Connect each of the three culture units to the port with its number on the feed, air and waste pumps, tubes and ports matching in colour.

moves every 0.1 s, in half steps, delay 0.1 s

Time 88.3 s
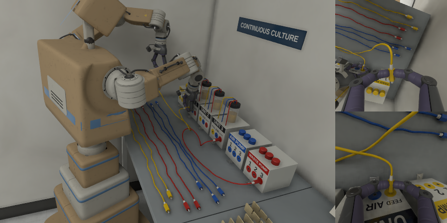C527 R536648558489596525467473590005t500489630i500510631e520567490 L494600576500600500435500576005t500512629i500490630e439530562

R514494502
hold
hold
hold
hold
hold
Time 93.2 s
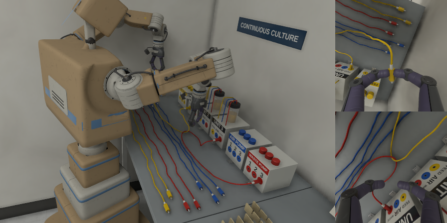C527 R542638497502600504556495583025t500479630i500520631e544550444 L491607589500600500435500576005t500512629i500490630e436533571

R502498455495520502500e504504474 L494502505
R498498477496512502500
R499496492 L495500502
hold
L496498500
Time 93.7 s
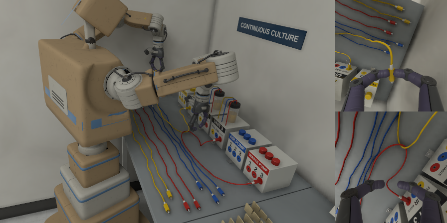C527 R543638487500600501569500573025t500479630i500520631e545550437 L491608590500600500435500576005t500512629i500490630e436534572

R496496500
hold
hold
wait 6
B500499499
B500493490
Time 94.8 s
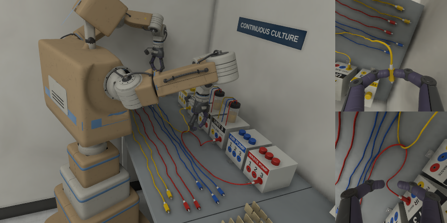C527 R543638487500600500569500573025t500479630i500520631e545550437 L491608591500600500435500576005t500512629i500490630e436534572

B500482474
B499469456
B499458441
B498452433
B498451430
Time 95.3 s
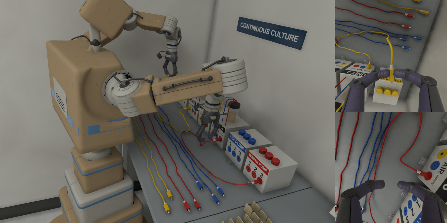C527 R551638460500600500578500563025t500479630i500520631e546550414 L514608570500600500446500584005t500512629i500490630e453534561

B498452432
B498458440
B499466453
B499478469
L493500508499500498500
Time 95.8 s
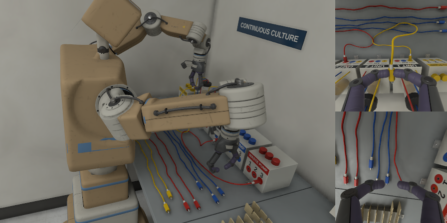C527 R557638417500600501589499545025t500479630i500520631e542550371 L542608531500600500465499593005t500512629i500490630e483533535

hold
hold
hold
hold
hold
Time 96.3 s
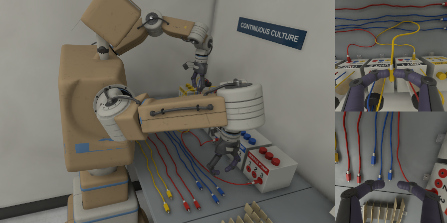C527 R557638415500600500590500544025t500479630i500520631e540550367 L543608530500600500466500594005t500512629i500490630e485533532

hold
hold
hold
L496498500
hold
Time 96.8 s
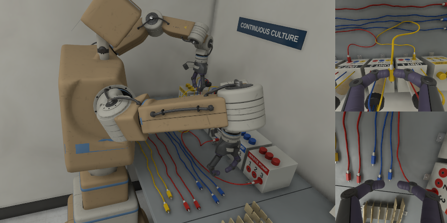C527 R557638415500600500590500544025t500479630i500520631e540550367 L543608530500600500466500594005t500512629i500490630e485533532

R497498499 L493502508
L488508521
R497500499e499492507 L478520543
R497500499500502500500e498488510 L469530562
L463538578
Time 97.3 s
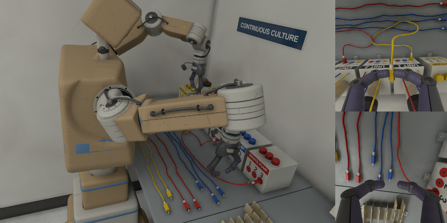C527 R557638414500600500590500544025t500479630i500520631e540550367 L541611535500600500466500594005t500512629i500490630e484533536

R497500499 L460540586
R498502496500502500500 L458542587e478528573
R500502496 L459542589
R500502496 L459542589
R498502496499502498500 L461542588
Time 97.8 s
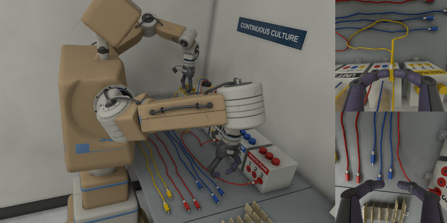C527 R557639414500600500590500543025t500479630i500520631e540549366 L532622557500600500466500594005t500512629i500490630e477538556

R498502495 L459544589e475538555
R498502496500502500500 L460542586e478542549
R498502496 L460542586e479544545
R498502496500502500500 L463540583
L467534572
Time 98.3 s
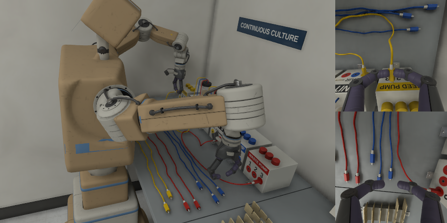C527 R557640413500600500591500542025t500479630i500520631e540550366 L522634580500600500466500594005t500512629i500490630e470546570

R498500496 L474524554e493530519
R498500496 L483514534
L491504513
hold
hold
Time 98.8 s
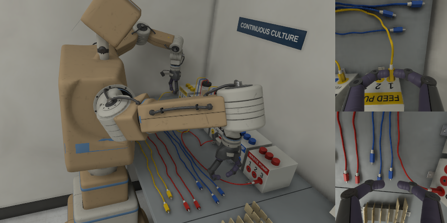C527 R557641413500600500591500541025t500479630i500520631e540550365 L517639590500600500466500594005t500512629i500490630e466552575

hold
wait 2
L500496496
L502496495
hold
hold
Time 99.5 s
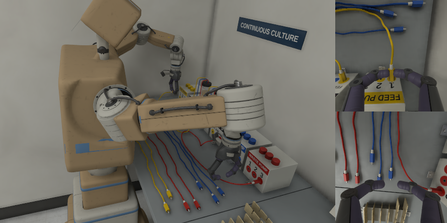C527 R557641412500600500591500541025t500479630i500520631e540550366 L518639589500600500466500594005t500512629i500490630e467552575

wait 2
L499508498
L502522499
L504536500
L507542501500498500500e521544497
L512534503e525536491
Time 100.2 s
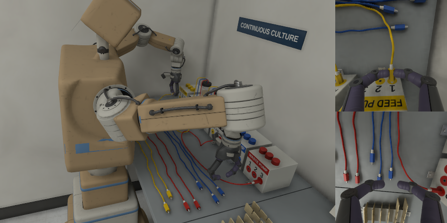C527 R557641412500600500591500541025t500479630i500520631e540550366 L519643590500600500466500594005t500512629i500490630e468555574

L515522504e529526482
L517508503e529516481
L517500503
L512496503
L512496503
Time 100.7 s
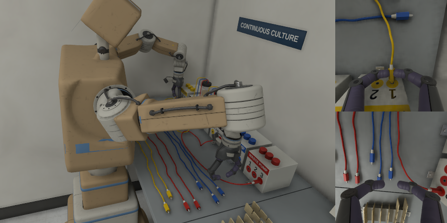C527 R557641412500600500591500541025t500479630i500520631e540550365 L523649591500600500465500594005t500512629i500490630e474561572

L514496502
L515496504
L515496504
L518496505t500479482i500531471
L518496505
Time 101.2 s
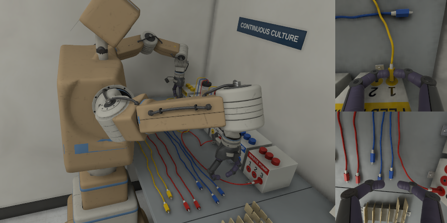C527 R557641412500600500591500541025t500479630i500520631e540550366 L524649591499600500465500594005t500512629i500490630e477562569

L518494505
L512496503
hold
L514496502
hold
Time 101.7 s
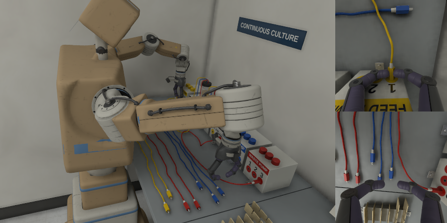C527 R557641412500600500591500541025t500479630i500520631e540550366 L525649592499600500465500593005t500512629i500490630e479564567

hold
L502498499
L494498496
L494498496
L494496496
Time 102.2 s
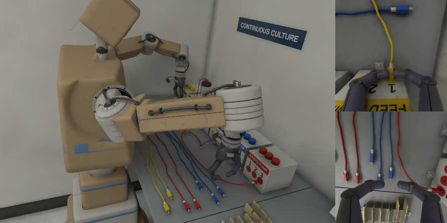C527 R557641412500600500591500541025t500479630i500520631e540550366 L525649592500600500465500594005t500512629i500490630e477563569

hold
hold
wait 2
Lt500488492i500519487
Lt500500499i500501500
Lt500502500i500498500
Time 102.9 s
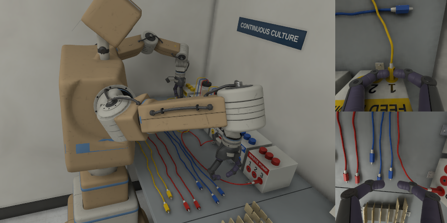C527 R557641412500600500591500541025t500479630i500520631e540550365 L525648592500600500465500594005t500512629i500490630e476562569

Lt500504500i500496500
Lt500509501i500491500
Lt500509501i500491500
L497498497t500504500
Li500498501
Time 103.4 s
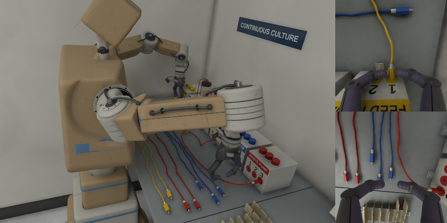C527 R557641412500600500591500541025t500479630i500520631e540550365 L525648592500600500465500594022t500521630i500482630e476562570

Lt500499500
hold
R497498499500502500500 L497488497
L494470496
R496500502 L489456490499496498500
R495500502500502500500 L485450481500488496500
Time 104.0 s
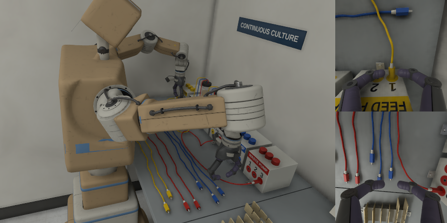C527 R557641412500600500592500540025t500479630i500520631e540550365 L525646592500600500465500594024t500521630i500480631e476560570

R493500503 L481460473502478495500
R495500502500502500500 L480478470504470494500
R495500504500504500500 L478490470505464491500
R494500507 L478494475507464490500
R493502508500504500500 L478496479507464490500
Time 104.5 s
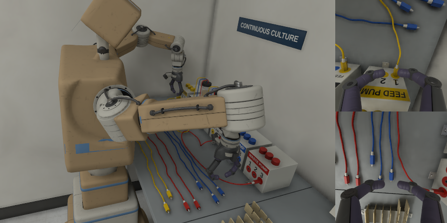C527 R556642413500600500592500538025t500479630i500520631e541551366 L521639586505600503447500585024t500521630i500480631e465555577

R492502506500506500500 L477496482505464491500e477494513
R490504507500506500500 L476496485506462493500e480490509
R490504507500506500500 L475496487507462492500e485494507
R491504509500506500500 L474498490508464494500e487496506
R491502509 L473496493508464494500e493486499
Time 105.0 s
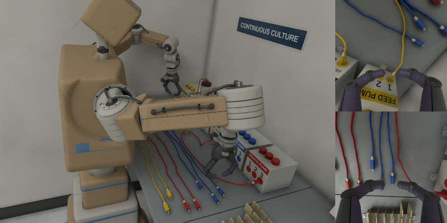C527 R555643415500600499594500534025t500479630i500520631e541551368 L516638582510599512423500563024t500521630i500480631e458554581

R493502508502504499500 L472496497508464494500e497486497
R492502506502504499500 L470496501509464496500
R492502506500506500500 L469496503509464496500
R492502506 L469496505509464496500e502488495
R493502503500504500500 L469496510510464498500e508482490
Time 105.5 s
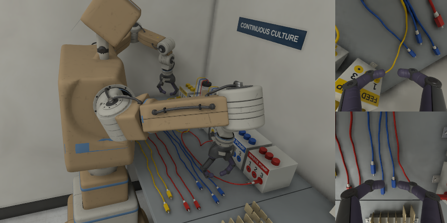C527 R553644418500600500595500530025t500479630i500520631e542552370 L509638582510597523407501536024t500521630i500480631e455552581

R495500502 L468496512511466500500e509488491
R496500502 L470496511511470500500e508494494
R496500502500502500500 L476496511506476499500e505496496
R496500502 L484496509504484500500e506496495
L491498504e506496495
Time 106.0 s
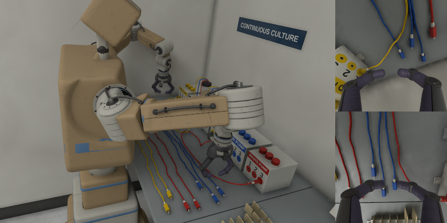C527 R552645419500600500596500528025t500479630i500520631e542552371 L502638585504594533400500509024t500521630i500480631e456549580

hold
hold
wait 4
R498498496
hold
hold
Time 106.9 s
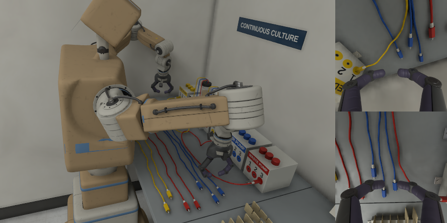C527 R552645419500600500596500528025t500479630i500520631e542553371 L501638586502594534400500506024t500521630i500480631e456548580

hold
B500496500
B500485500
B500474500
B500472500
B500482500
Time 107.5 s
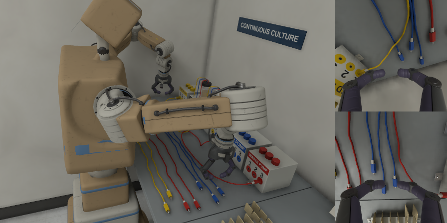C527 R554645414500600499596500528025t500479630i500520631e544553366 L502638581502594534400500506024t500521630i500480631e458548575

hold
hold
hold
hold
hold
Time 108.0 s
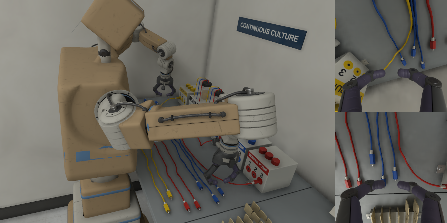C527 R555645410500600499596500528025t500479630i500520631e546553362 L504638577502594534400500506024t500521630i500480631e459548571

hold
hold
R498496501
hold
hold
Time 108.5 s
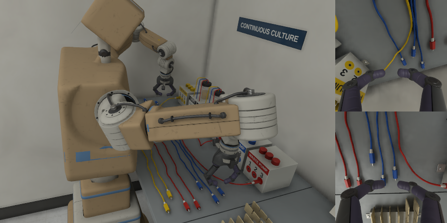C527 R555645410500600500596500528025t500479630i500520631e546553362 L504638577502594534400500506024t500521630i500480631e459548571

R500498500 L488504508502498499500
R502500504500502500500 L478514519506496499500
R503502507500504500500 L462524532509494500500
R506502508 L455530540511492500500
R506500508502504499500 L457528537511492500500
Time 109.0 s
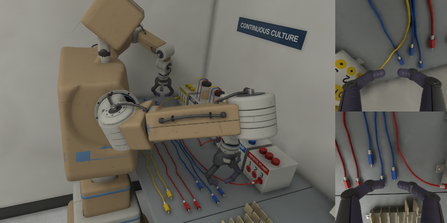C527 R556645410500600500596500526025t500479630i500520631e546553363 L500641580501593537400500504024t500521630i500480631e457550572

R505500506 L467520528509492500500
L482508513
R500500500 L493502503
hold
hold
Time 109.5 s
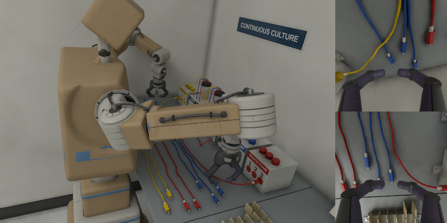C527 R557646412500600500597500525025t500479630i500520631e547554364 L494646587499591542400500499024t500521630i500480631e454554575

R497504499500496500500 L499506498
R497510499500490500500 L499518498500498500500
R498520501499482498500 L499530498500496500500
R499526503499478498500 L499534498
R498530501500482500500 L499530498501498497500
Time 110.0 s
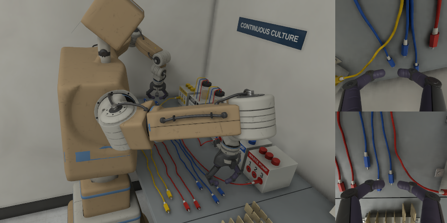C527 R557649412500600500595500531025t500479630i500520631e547555365 L494650587498591542400499497024t500521630i500480631e456556575

R499534498500490500500 L497526499
R499532498500496500500 L497522497e514510496
R497528499 L499518498
R497516499 L499510498
hold
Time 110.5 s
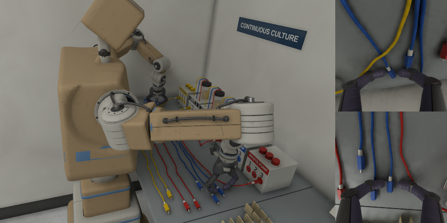C527 R557657413500600499592500539025t500479630i500520631e549560367 L494657587499590543400500496024t500521630i500481630e458560575

Lt500500501i500499501
hold
Lt500500501i500499501
hold
Rt500503501i500497501 Lt500497501i500503501
Rt500504500i500495500 Lt500496501i500504501
Rt500504500 Lt500496501i500504501
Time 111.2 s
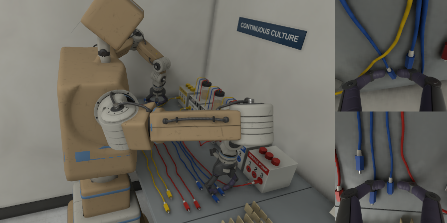C527 R557657413500600500592500539024t500480630i500520630e549560367 L494657587499590543400501496022t500520629i500481630e458560575

Rt500504500i500495500 Lt500497501i500504501
Ri500496500 Li500504501
R499500498t500503501i500496501 Lt500498501i500505501
Rt500498501i500496501 Lt500500499i500503499
Rt500501499i500497499 Lt500489494i500518489
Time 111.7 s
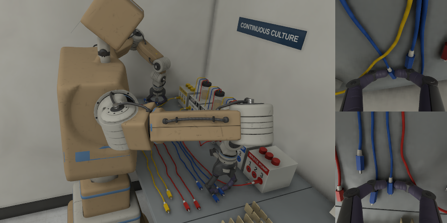C527 R557657413500600500592500539013t500484630i500513630e549560367 L494657587499590543400501496013t500515630i500486630e458560575

Rt500512493i500482489 Lt500480487i500529477
Rt500522486i500472477 Lt500477484i500532472
Rt500524483i500468471 Lt500477483
Rt500522484i500470474 Li500532473
Rt500521486
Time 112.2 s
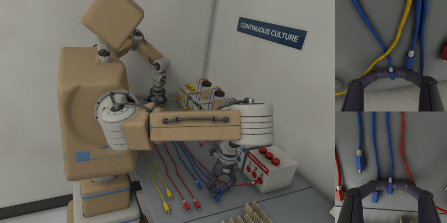C527 R557657413500600500592500539006t500487628i500510629e549560367 L494657587499591543400501496008t500513629i500489628e458560575

Rt500521485i500469474 Lt500477483i500533473
Rt500522485i500468473
Rt500522484i500467472 L499500498
R498486501 L499488498
R497468503500498500500t500523483i500466470 L500474496
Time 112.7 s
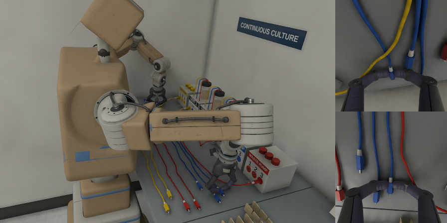C527 R557657413500600500592500539006t500488628i500510629e549560367 L494657587499591542400500496007t500513629i500489629e458560575

R499446512501492497500i500467470 L503452492498504501500t500476482i500534471
R498432521501484497500t500521486i500469475e491454513 L507436486496508502500t500478484i500532474
R500436529503474497500t500517489i500473480 L514436478495516504500t500481486i500528478
R503448536504466494500t500514491i500477484 L526444471493524508500t500484489i500524483
R507462539504462494500t500512492i500480487 L533454466491530509500t500488492i500520488
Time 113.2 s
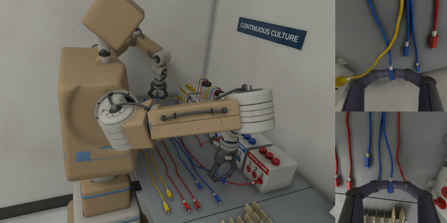C527 R558645417502600501587498549005t500488630i500510631e547552368 L496646584500591540400499502006t500512630i500489630e455554574

R507468541504462494500 L532462464491532509500i500519488
R505474540505462496500 L532472464491532509500
R505482540505460496500 L533480466492532510500i500519487e530480478
R505490540506460495500 L535488465492532510500
R507496541506460495500 L535494465492532510500
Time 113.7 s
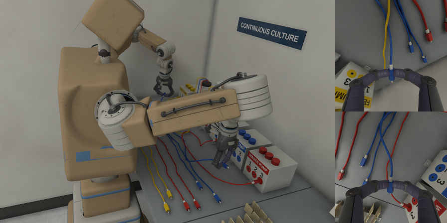C527 R559638427505600506566492575006t500488630i500510631e546548374 L504638576503595532405493529006t500512630i500489631e459548571

R507500539507462497500 L532498464492530512500
R507498539507462497500e500500524 L534496463492532512500
R506498537507462497500e499498522 L534496463494532511500
R505496540507462497500 L532498464494530511500
R505498540508462499500 L532498464497530512500
